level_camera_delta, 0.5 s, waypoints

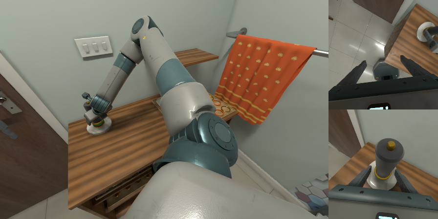R -414 528 513, -52 77 37, 58 0 82, 88. L -490 298 156, 0 100 0, 40 0 92, 128. Base. Head -66 41. Camera 603, 0 66 75, 100 0 0

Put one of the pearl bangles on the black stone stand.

R598472486500505500500 L501499500 B500500500
